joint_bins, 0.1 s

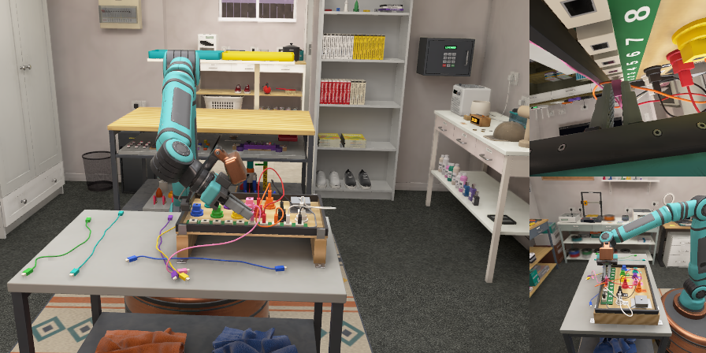R joints -30 9 105 58 72 -107, 551 498 115, -34 74 -58, -91 -43 -1, 12. Camera 1609 1023 568, -87 -40 -29, -42 91 2

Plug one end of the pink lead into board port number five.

128 128 128 128 128 128 0
